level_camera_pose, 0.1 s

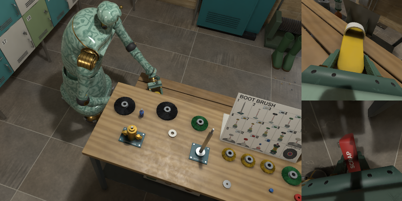R -214 1788 1108, 2 100 1, -22 2 -98, 34. L 143 1508 1104, 27 49 -83, -95 0 -31, 73. Base. Camera 1994, 5 82 58, 100 -6 0
R447947527502600501478502402034 L536877526527549417405500469073 B500500500

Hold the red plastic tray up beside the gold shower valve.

R447947527502600501478502402025 L534875531524549416404500473065
